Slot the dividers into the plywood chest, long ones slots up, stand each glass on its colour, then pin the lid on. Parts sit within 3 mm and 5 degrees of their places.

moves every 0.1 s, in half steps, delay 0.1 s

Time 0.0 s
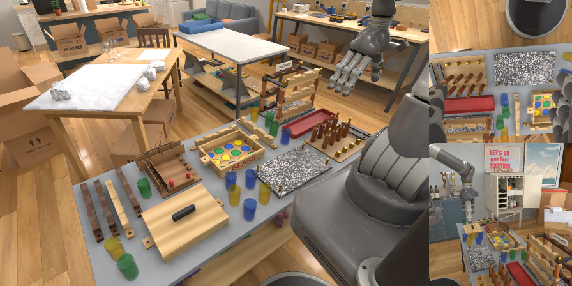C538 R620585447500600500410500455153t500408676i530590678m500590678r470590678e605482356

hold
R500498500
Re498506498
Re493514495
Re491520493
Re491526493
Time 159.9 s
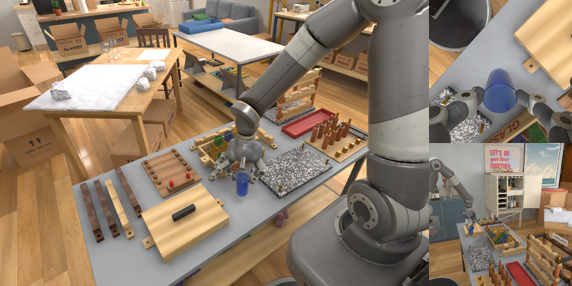C538 R517652404498600500403499523041t500466676i530605671m500530678r470605671e570507362

R449478612502498502500i500493503r500493504
R449478612
R450480616i500496502r500496502
R448484616502498500500
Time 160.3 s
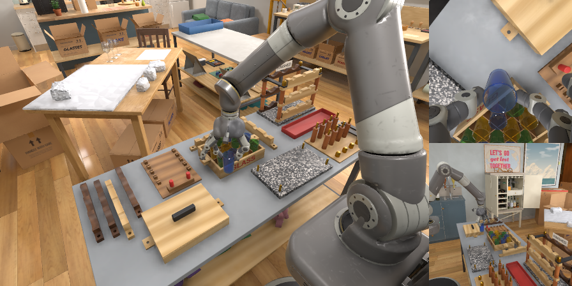C538 R506647429498600500403498522041t500466676i530596675m500530678r470597676e566515377

R447490614
R447496612
R449498612502498502500
R450500608
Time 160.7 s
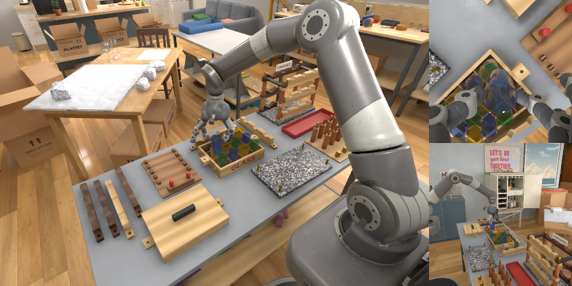C538 R494645455499600500402499522041t500466676i530594677m500530678r470595676e558528391

R458504593
R468508573
R478520545
R489530522
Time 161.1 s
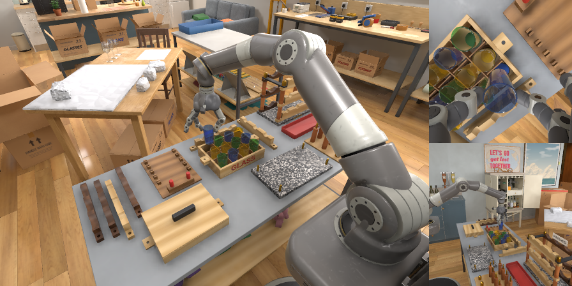C538 R486647473499600500402499521041t500466676i530594677m500530678r470595676e549545402

R497522508
R498506502
hold
hold
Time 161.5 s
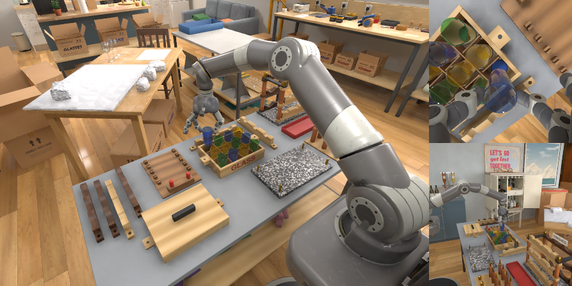C538 R485651475498600500402498521041t500466676i530594677m500530678r470595676e547550404

R500524498
R501552496500498500500
R502572498
R500572500
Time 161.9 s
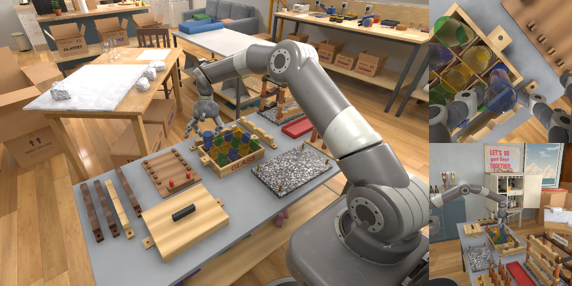C538 R485659475498600500402498520041t500466676i530594677m500530678r470595676e547552405

R500556498e502528516
R500532498t500511497m500483495e506516511
R502514500t500504499m500494499e503506504
Rt500499500m500501500e500502500
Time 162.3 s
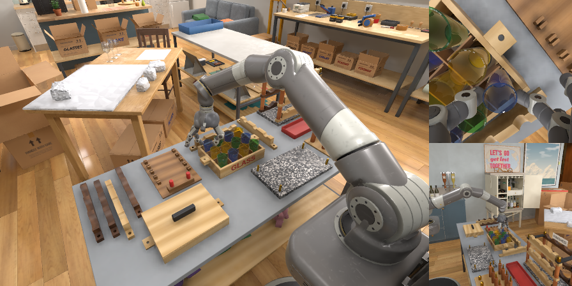C538 R485669475498600500402498520042t500466676i530594677m500530678r470595676e547558408

R500500500t500498500m500502500
Rt500497500m500503500
Rt500496500m500503500
Rt500493500i500515492m500506500r500515492
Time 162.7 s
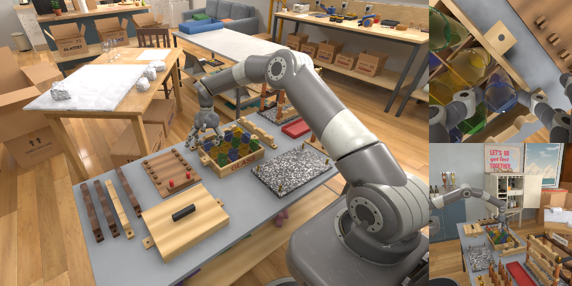C538 R485670475498600500402498520047t500463676i530594677m500533678r470595676e547558408

Rt500495500i500520489r500519489
Rt500498500i500524485r500519488
R500496500t500505500i500519486m500494500r500519486
R500476500t500512500m500488500
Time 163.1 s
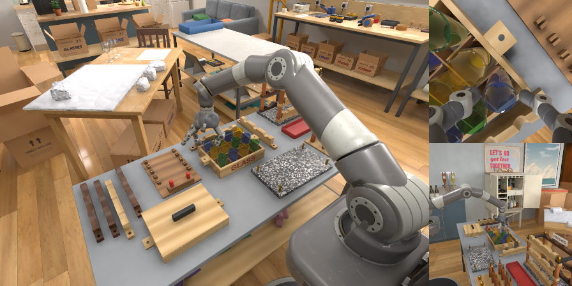C538 R485670475498600500402498520057t500458676i530616664m500538678r470613666e547558408

R499456496500502500500t500512500
R495456477500506500500t500505500m500494500
R489468453500510500500t500503499m500495498
R483484422500518502500t500508498i500495504m500486496r500495504
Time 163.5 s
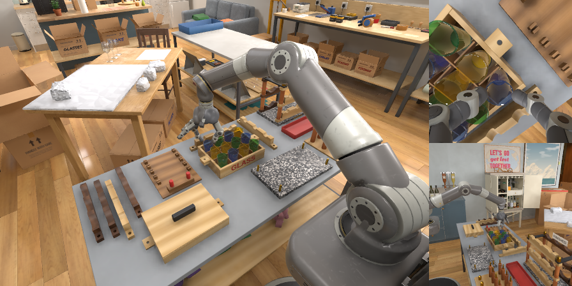C538 R484662471498600501403498523036t500468676i530624657m500527678r470624657e547553406

R477496394500526502500t500502500i500501500m500497499r500500499
R475502380498528500500t500506499i500497503m500492498r500496503
R473504377498528500500t500499501i500503498m500507502r500503497
R473504377500530500500
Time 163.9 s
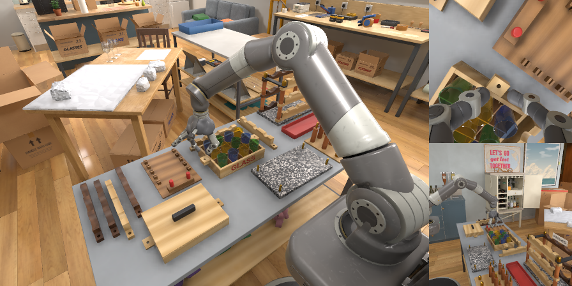C538 R479661448497600501409497541023t500473675i530623659m500519676r470622659e547540396

R475504378500530500500
R473504377498530502500r500502499
R473506379498530502500
R475506378500528500500
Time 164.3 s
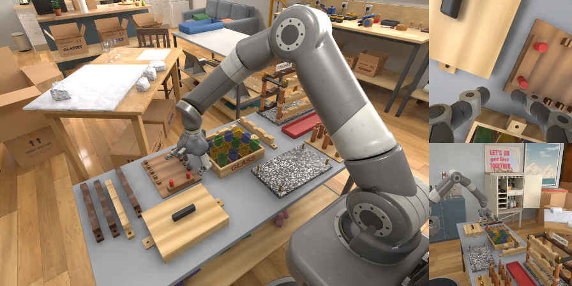C538 R473662420496600503421495562031t500472676i530624658m500526678r470625656e542530383

R473504377500528500500
R473504379500530500500
R476504388500528500500
R482504412500520500500
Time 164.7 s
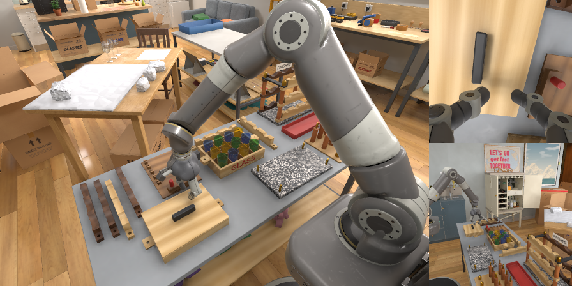C538 R467663393497600504437495578031t500472676i530624658m500526678r470625657e535524369

R487502439498514500500
R494500471498508500500
hold
hold
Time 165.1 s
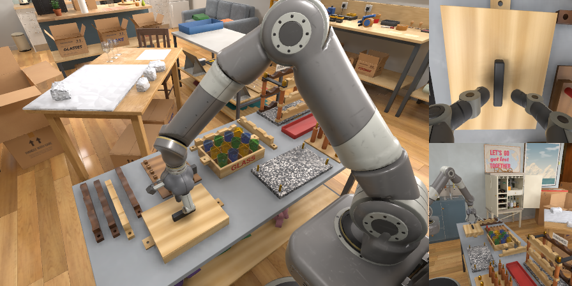C538 R465663382497600504445495583031t500472676i530624658m500526678r470625657e532522361

R500524502
R502546500500498500500
R500552500
R500544500t500504500m500497500
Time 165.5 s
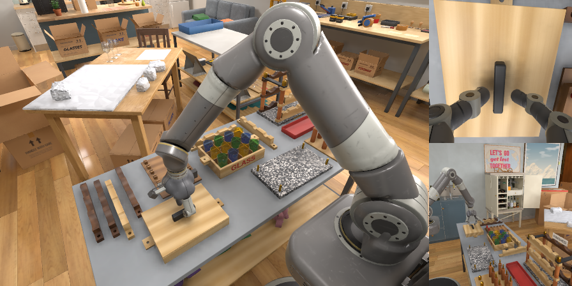C538 R465670382497600504444495583031t500472676i530624658m500526678r470625657e529525362

R502526500m500496500
Rt500505500m500496500
R502502500t500504500m500496500
R500500500t500504500m500496500
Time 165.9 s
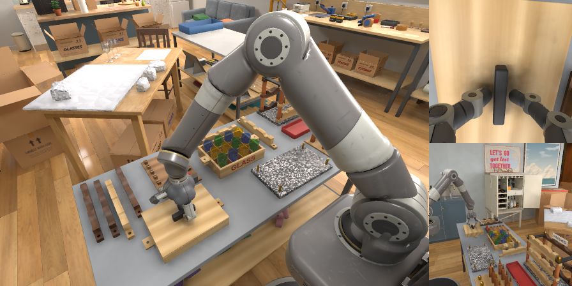C538 R465675382497600504444495583024t500476676i530624658m500522678r470625657e526528364

Rt500504500m500496500
Rt500504500m500496500
Rt500499500m500496500
Rt500499500m500496500
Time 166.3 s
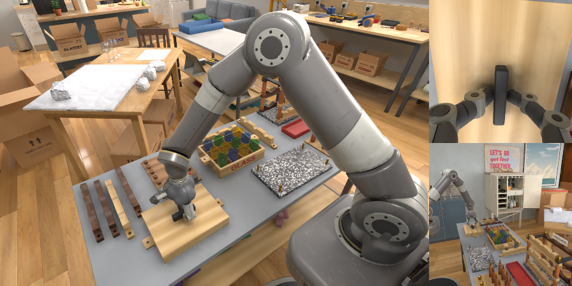C538 R465675382497600504444495583016t500479676i530624658m500518678r470625657e526528363

Rt500506498m500493497r500499501
Rt500518493i500497502m500477489r500496503
R500496500t500529487i500494505m500463479r500493506
R500474500t500530485i500491507m500459475r500492506e514488502
R501448504i500493506m500458475r500492506
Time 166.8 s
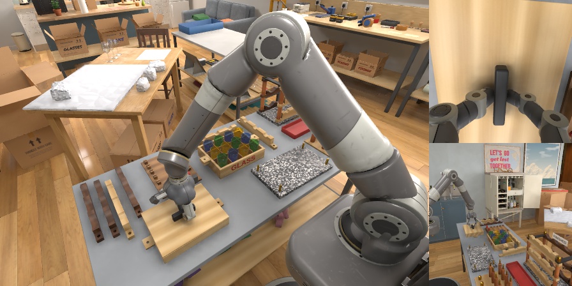C538 R465674382497600504444495583012t500481675i530617664m500516677r470620661e526528363

R508424513t500529485i500495504r500492506
R516410528i500497502r500492505
R531422560r500492505
R545446589i500498501r500492505
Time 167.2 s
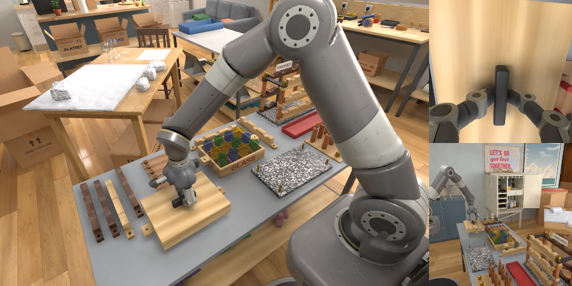C538 R467658387497600504444494583011t500482675i530610669m500516677r470610668e535520362

R553462606i500498501r500492505
R555466607i500497502r500492505
R557474607i500495503r500492504
R556482609
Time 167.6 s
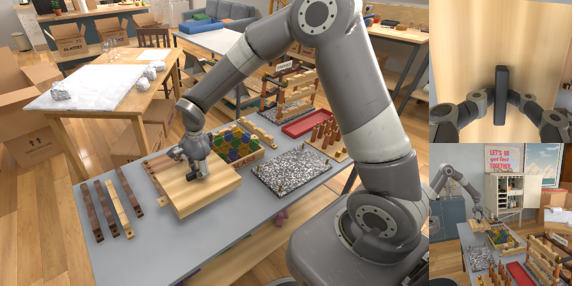C538 R479650410497600504444495583011t500482675i530607671m500516677r470601674e546517368

R556492611i500498501
R556496611i500498501r500497501
R558498609500502500500
R558498609
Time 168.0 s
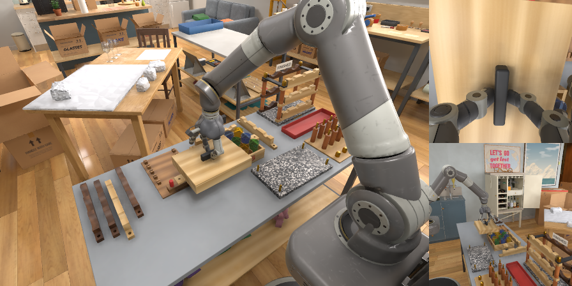C538 R492648434497600503444495583011t500482675i530603673m500516677r470596676e552520377

R558498609i500498501m500458474
R556500609
R555500607e524536553
R552498600e523538549
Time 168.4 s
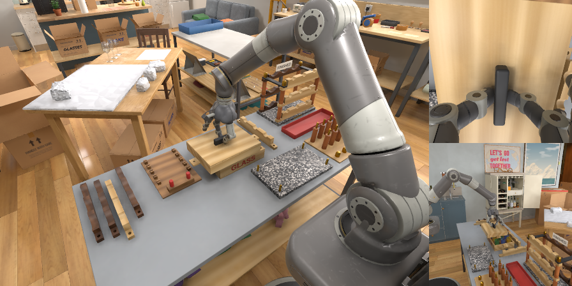C538 R504649459497600503444496583011t500482675i530601674m500516677r470595676e556526388

R541498579i500498501e515532536
R527498551502502500500e507522523
R512496525e503508510
hold
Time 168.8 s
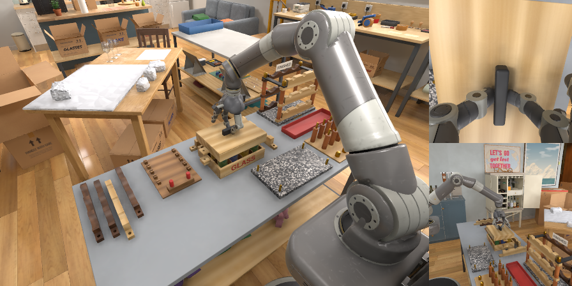C538 R512649475497600503445496584011t500482675i530600675m500516677r470595676e560534397

hold
hold
hold
R502502498502500500500
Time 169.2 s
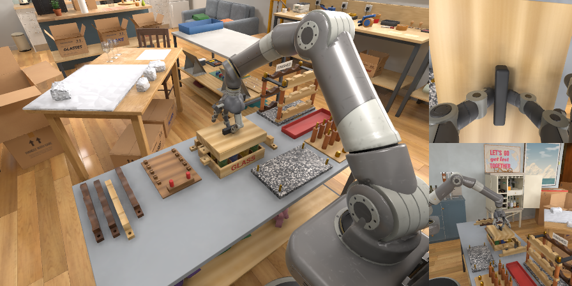C538 R512649475497600504445495584011t500482675i530600675m500516677r470595676e560534397

R501508496502498502500
R500514498
R501518504498500500500
R501522506494502501500
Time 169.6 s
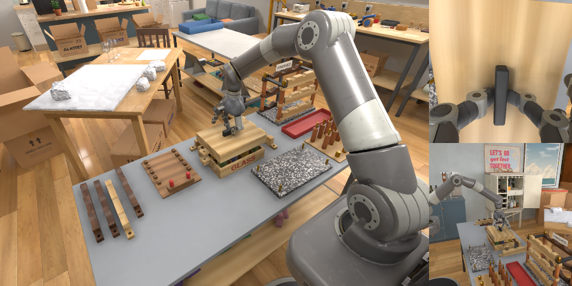C538 R512652475496600504445494583011t500482675i530600675m500516677r470595676e560534398

R501524506494500501500
R503520504
R502514500
R500508500
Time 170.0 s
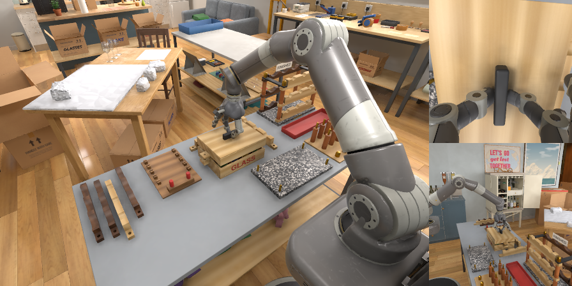C538 R513657476496600501445497583011t500482675i530600675m500516677r470595676e560539401

R500506500
R499502496
R499500490
R499498490502500500500
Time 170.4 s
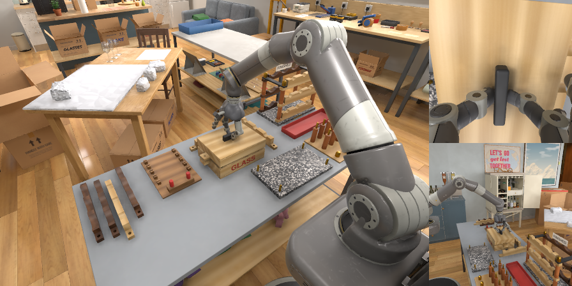C538 R512659475496600501445497583011t500482675i530600675m500516677r470595676e559539402

R499500494504500499500
R499502496504500499500
R501504496504500499500
R502502498504500499500
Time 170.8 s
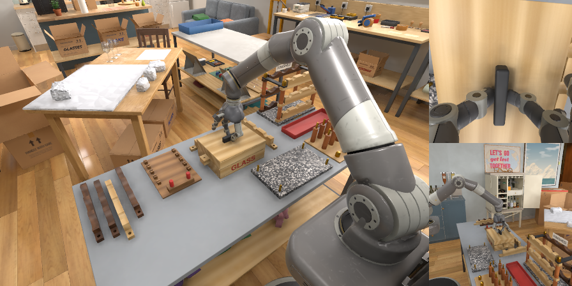C538 R512660474496600504445495583011t500482675i530600675m500516677r470595676e559538401

R500500500
R500498502
R500500502
R502500502
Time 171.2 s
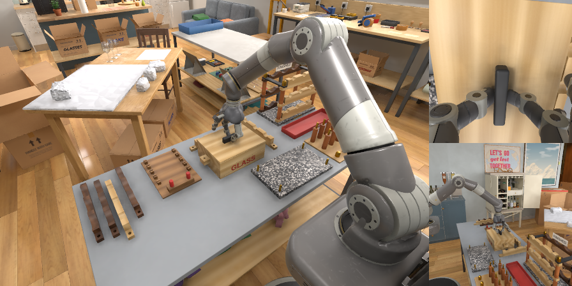C538 R512661474497600505445494583011t500482675i530600675m500516677r470595676e559538400

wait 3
R500500500t500515494m500477490
R500498500t500499500m500499500
Rt500498500m500501500
Rt500498500m500502500
Rt500497500m500503500
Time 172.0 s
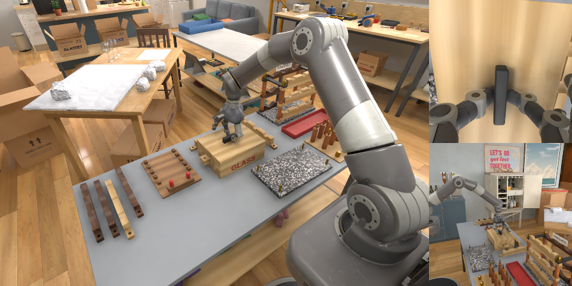C538 R512660474497600505445494583015t500479675i530600675m500517678r470595676e559538400

Rt500494500i500507496m500507500r500509496
Rt500493500i500515491m500507500r500517491
Rt500495500i500515490r500517491
Ri500513491r500516489
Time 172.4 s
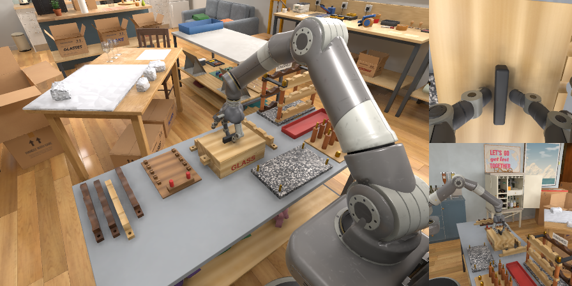C538 R512660474497600505445494583027t500474675i530609669m500524678r470606671e559538400

R500496500r500514489
R500478498i500507494r500511491
R495458495502500500500i500509492r500508493
R482456484503500495500t500503500i500506495m500495499r500502498
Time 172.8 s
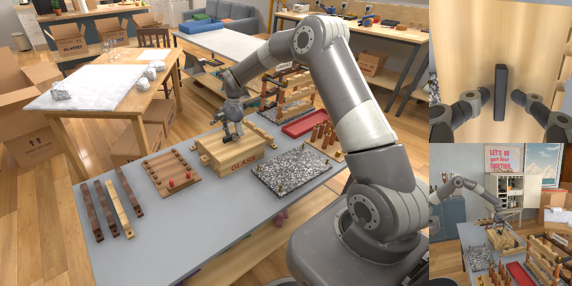C538 R512657474497600505445494583031t500472676i530617663m500526678r470622659e559537400

R468466472505500491500t500499500i500507494m500500501r500502498
R454484462507500489500t500503499i500504496m500496499r500500501
R447498455508498487500t500499500i500503497m500502500r500502499
R440512448508498485500i500502498m500501500
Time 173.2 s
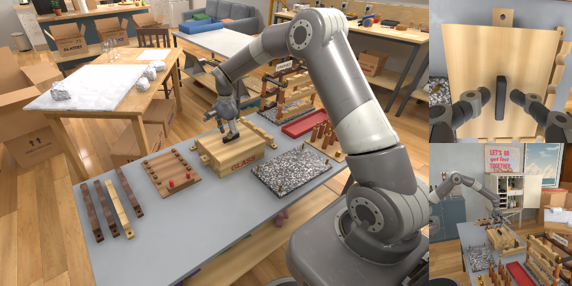C538 R505651468503599510444493583027t500473675i530622659m500523678r470624657e554532393

R431520443510498484500t500499501i500505496
R422528434512498482500
R415532427513498480500i500503497
R413534423515498478500
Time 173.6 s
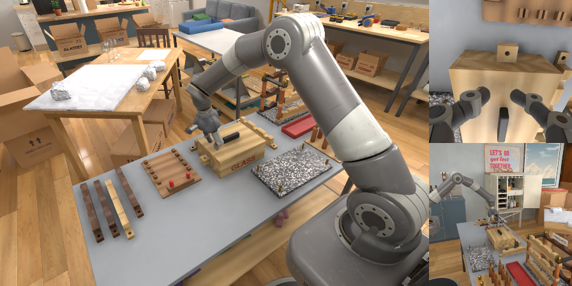C538 R489656454515597518442494581029t500472676i530625657m500525678r470625657e539533385

R413536423515498478500e411542454
R415536427515498480500
R422534434514498482500
R440526448510498486500
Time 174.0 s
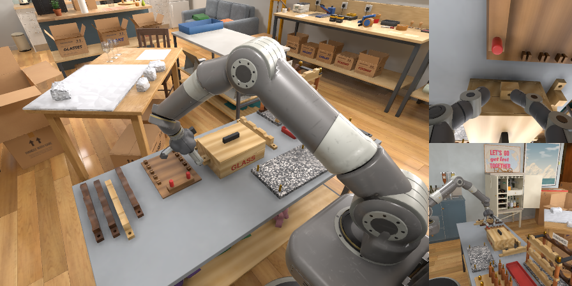C538 R470664438530591529440494580029t500472676i530625657m500525678r470625657e519542375

R461518465507498491500
R482510484503498495500
hold
hold
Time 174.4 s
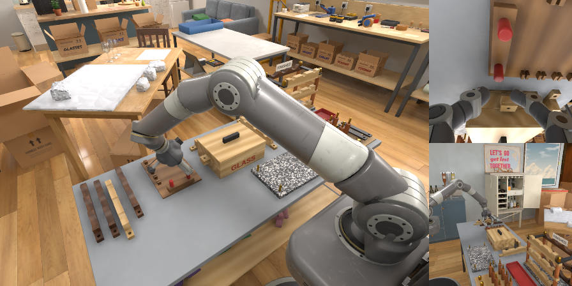C538 R463667431535587533439494579029t500472676i530625657m500525678r470625657e509550368

hold
R502518500498500500500
R502538500
R502544502
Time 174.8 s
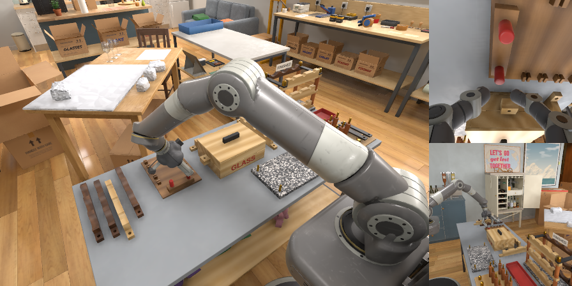C538 R463670431535588533439495579029t500472676i530625657m500525678r470625657e508551368

R500538500t500505500m500496500
R500522500m500495500
R500508500t500506500
Rt500506500m500495500
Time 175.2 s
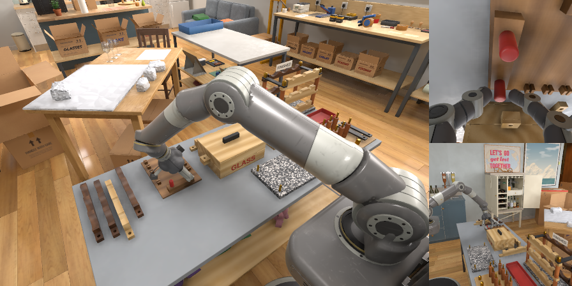C538 R463677431535588533439495579022t500476676i530625657m500521678r470625657e506556370

Rt500505500m500495500
R500500500t500505500m500495500
Rt500501499m500499499
Rt500504498i500497503m500495498r500498502
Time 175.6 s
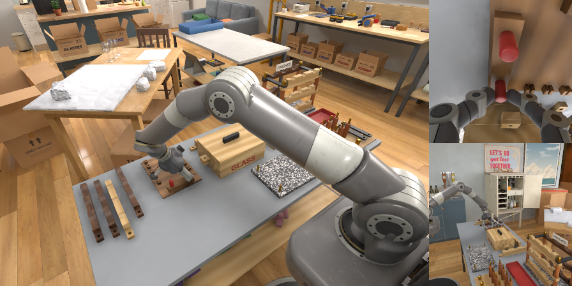C538 R463677431535588533439495579015t500480676i530625657m500518678r470625657e506556370

Rt500505498i500493506m500493497r500493506
Rm500492497r500491508
Ri500492506r500491507
R500496500i500492506r500492506
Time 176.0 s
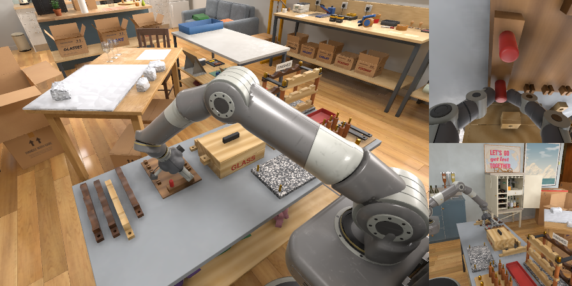C538 R463677431535588533439495579014t500481676i530619662m500518678r470618663e506556370

R500482500i500492506m500493498r500494505
R502462502i500492505r500493505
R505444505500498498500i500492505
R512436514i500493504r500497502
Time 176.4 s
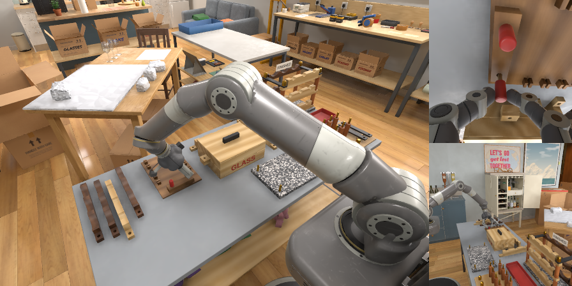C538 R463671432535588533439495579014t500481676i530609669m500518678r470610669e508553369

R530444538500496500500i500493504
R549456562500492500500
R559468575500490500500
R559478575500490498500
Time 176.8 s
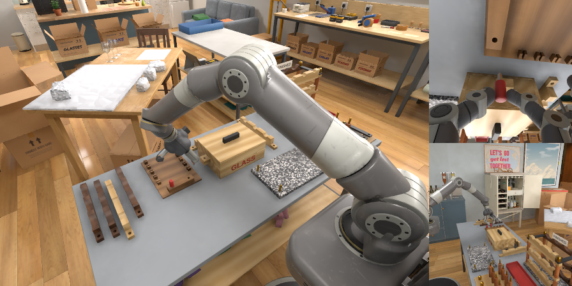C538 R471660442534588534435495576014t500481676i530602673m500518678r470608670e514545370

R544494558500492498500
R527506537
R512506516500498500500
hold
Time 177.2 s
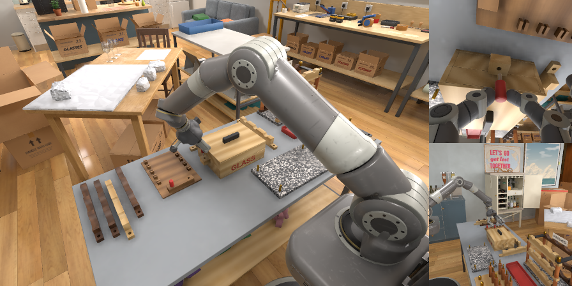C538 R480659453533588536431496573014t500481676i530601673m500518678r470608670e519542376

hold
hold
R502508500
R504514499502502502500
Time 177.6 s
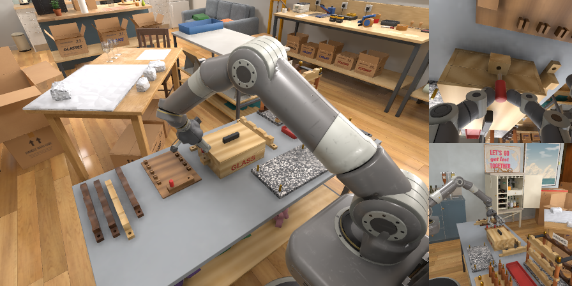C538 R480659453532588536431496572014t500481676i530601673m500518678r470608670e520542376

R504516499
R502512500
R500510500
R500508500
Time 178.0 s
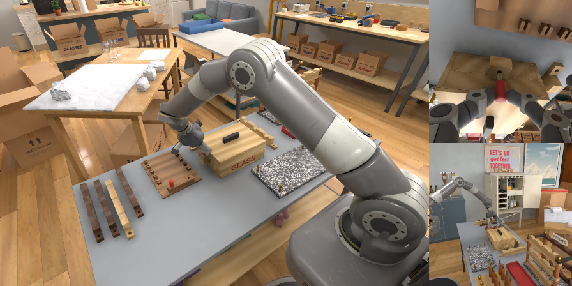C538 R480662453532587536432495573014t500481676i530601673m500518678r470608670e519543376

R500510498
R500514500
R500516500
R502516500
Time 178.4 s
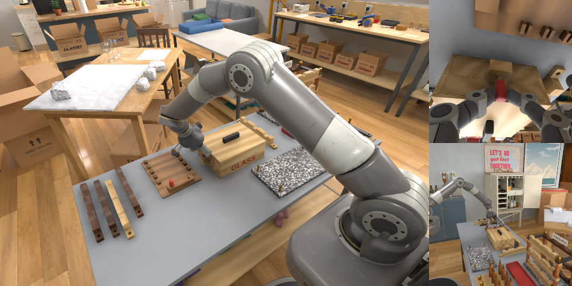C538 R480665453532587536432495573014t500481676i530601673m500518678r470608670e518545377

R502516500
R500514500
R500508500
hold
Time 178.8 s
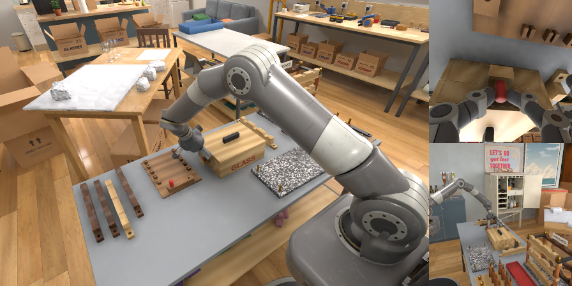C538 R480668453532587536432495573014t500481676i530601673m500518678r470608670e517547377

hold
R500500500t500502499m500496499
Rt500499500m500499500
Rt500498500m500502500
Rt500497500m500503500
Rt500496500m500504500
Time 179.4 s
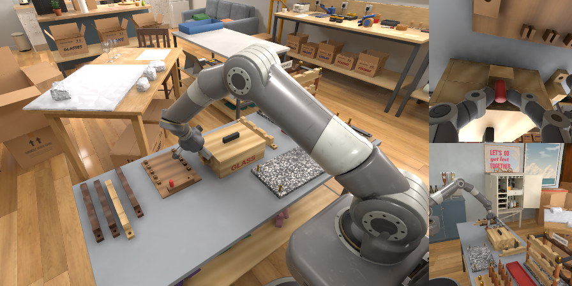C538 R480668453532587536432495573017t500479676i530601673m500519678r470608670e517546377

Rt500495500i500507496m500505500r500505497
Ri500514491m500503500r500510492
Ri500516489m500502500r500510492
R500494500i500514490r500510492
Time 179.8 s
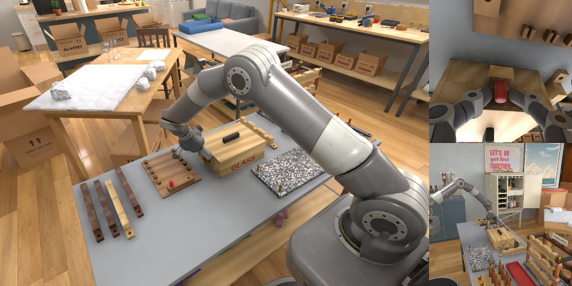C538 R480668453532587536432495573026t500475676i530610668m500523678r470614666e517547377

R498474498498500500500i500510492r500508493
R493456495495500505500t500499500i500507494m500501500r500506495
R481458480488502514500i500505496
R467474466477504525500t500499500m500501500e547470522
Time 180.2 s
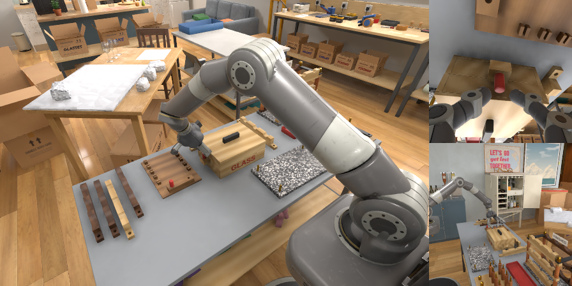C538 R479662452529589534432495573027t500474676i530622658m500524678r470623658e519543377

R451494452469504537500r500501499e558476538
R439510440462506546500
R432518435459506550500
R432520435457506552500
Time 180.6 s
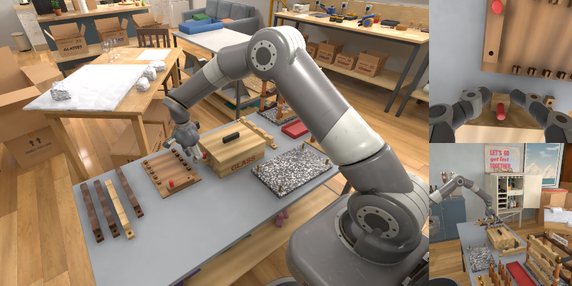C538 R467662439503599510436494577028t500473676i530625657m500525678r470624657e530538383

R435522436457506552500
R439520438461506550500
R451516452469506541500
R465510468478504529500
